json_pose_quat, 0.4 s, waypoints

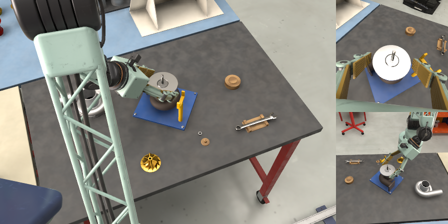R 598 -300 131, 22 -66 -72, -95 -31 -1, 128. Base. Camera -174 -40 1123, 54 -20 -82, -37 -93 -2
{"arm": {"position": [0.598, -0.300, 0.131], "rotation": [0.219, 0.749, -0.546, 0.305], "gripper": 0.128}, "base": [0.000, 0.000, 0.000]}

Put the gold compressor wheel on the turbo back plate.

{"arm": {"position": [0.591, -0.280, 0.202]}}
